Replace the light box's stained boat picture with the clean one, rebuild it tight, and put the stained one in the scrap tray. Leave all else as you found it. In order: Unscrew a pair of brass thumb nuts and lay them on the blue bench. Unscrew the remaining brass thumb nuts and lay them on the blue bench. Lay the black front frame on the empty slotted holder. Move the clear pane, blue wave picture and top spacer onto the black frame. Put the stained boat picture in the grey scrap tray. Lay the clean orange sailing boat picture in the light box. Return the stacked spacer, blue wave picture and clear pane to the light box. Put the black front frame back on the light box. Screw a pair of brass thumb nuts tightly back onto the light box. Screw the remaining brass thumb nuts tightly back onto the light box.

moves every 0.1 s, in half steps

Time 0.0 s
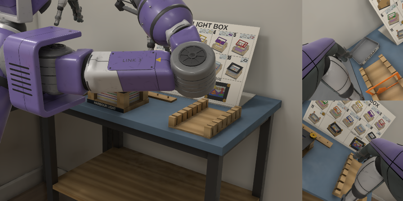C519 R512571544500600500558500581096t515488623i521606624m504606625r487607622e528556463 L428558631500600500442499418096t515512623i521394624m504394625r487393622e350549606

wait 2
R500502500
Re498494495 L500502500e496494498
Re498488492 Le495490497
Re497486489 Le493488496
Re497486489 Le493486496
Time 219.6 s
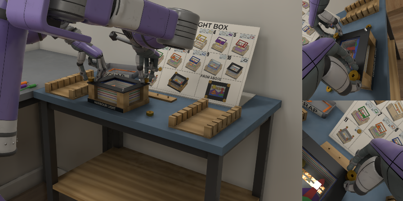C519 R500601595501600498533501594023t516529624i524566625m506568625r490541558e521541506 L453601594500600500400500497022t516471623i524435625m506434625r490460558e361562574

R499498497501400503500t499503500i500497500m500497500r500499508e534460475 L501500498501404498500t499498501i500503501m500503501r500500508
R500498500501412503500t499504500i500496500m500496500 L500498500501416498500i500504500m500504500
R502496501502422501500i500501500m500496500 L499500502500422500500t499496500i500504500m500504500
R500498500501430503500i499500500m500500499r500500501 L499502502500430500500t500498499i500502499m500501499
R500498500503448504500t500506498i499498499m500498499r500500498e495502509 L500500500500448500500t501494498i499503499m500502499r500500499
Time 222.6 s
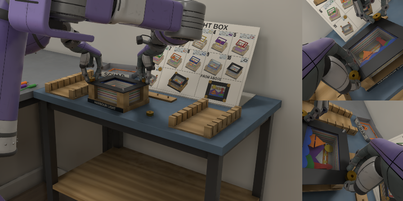C519 R500601595501600499457501590020t515530624i524564624m507565625r490540565e525536504 L453601594500600500431500428018t515469624i524437625m507435625r490460564e364573566

R499500502500514500500t501512497 L500500500502516501500t501494499i499502500m499503499r500500497
R498500499500550500500r500500497e509494491 L500500500500550500500t501494499i500503500m500504499r500500497
R498500499500568500500m500496499r500500497e505512487 L499500502500568500500
R500500500500576500500t501508498r500500497 L500500500500576500500t500493498i500504499r500500497
R502500501500586500500t501509497m500495498r500500497 L500500500500586500500t499492498m500504499r500500497
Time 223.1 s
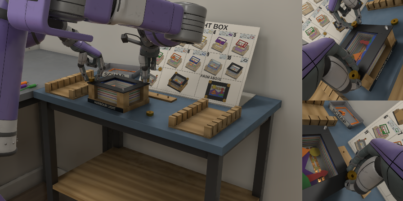C519 R500601595500600499506501600017t515531624i523563625m506564625r490540561e526537502 L453601594500600500404500471017t516469624i524437625m506436625r490459560e359566570

R499500502501592498500m500494498r500501497 L500502500500590500500t500490497e509472530
R502500501501604498500i500496499 L499502502500602500500r500499497
R502500501501610498500t501509498r500501498 L500502500499610502500t500489497i499505498m500506498
R502500501501618498500e425518564 L502502501499618502500
R502500501501618498500t501508498r500501499 L503502499500618500500t499491498i499505499m500505499r500499499
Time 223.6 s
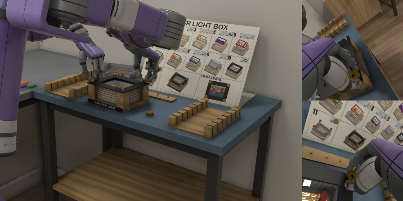C519 R500601596500600500587500550017t515531624i524562625m506564625r490541557e514543513 L453601595500600500422500563016t517468624i524437625m507437625r490458557e369560579

R501500498499586497500t500504499i500499500m500498500 L501500498500586500500t499496499i500502500m500502500r500499500
R499500497498540499500t500501499i500501500m500501500r500500501 L501500498500542500500t499500500i500499500m500499500r500500501
R501500498500474500500t500500499i500501500m500501500r500499501 L501502498501476503500t500501500i500498500m500498500r500501501
R501500498500416500500t500499500i500502500m500502500e571488452 L501502498501418503500t500501500i500497500m500497500
R502500496500386500500t500498500i500502500m500502500 L499500497500388500500t500501499i500497500m500497500
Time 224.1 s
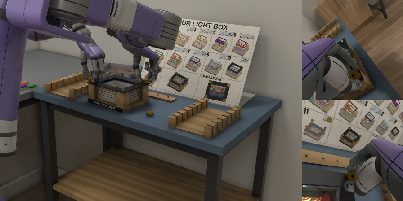C519 R500601596501600499582500558021t515529624i524564625m506566625r490541558e511544515 L453601595499600501417499555021t517471625i524435625m507434625r490459557e372559580

R501498498499380502500t499500500m500501500 L499498497499382497500t500499499i500499500m500499500
R498500499499386502500e562478442 L501498498499388497500t500501500i500499500e440528459
R498498499501394503500t500499500i500501500r500500502 L501500498499396497500t500501500e470544455
R499498497501402503500t500502500i500497500m500496500r500499508e533460477 L500500500499404497500t498498500i500504500m500504500r500501509
R501498498501414503500t500503500m500495500 L500498500501416498500t498496500i500505500m500505500
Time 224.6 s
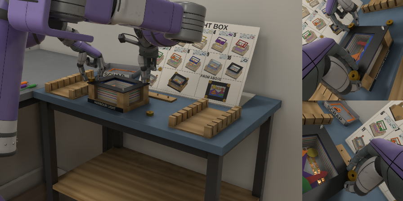C519 R500601595501600498499502600021t515529624i524565625m506566626r490540563e525537503 L453601594500600500407500464021t516471624i524435625m507435625r490460562e359567570

R501498503501424503500t500503501m500499500 L500500500500424500500
R499500502501430503500t501500500i499500500m500498499 L500500500500430500500t500498499i499500499m500501499r500500502
R500498500502448501500t500504499i499499500m500497499r500500499 L500500500500448500500t502493498i499501499m499502498r500500498
R500498500502472501500t500509497i499497499m500495498r500500497e495502504 L500500500500472500500t503491498i499502499m499504498r500500497
R500500500500512500500t499508498 L500500500502512501500t502494499r500500497
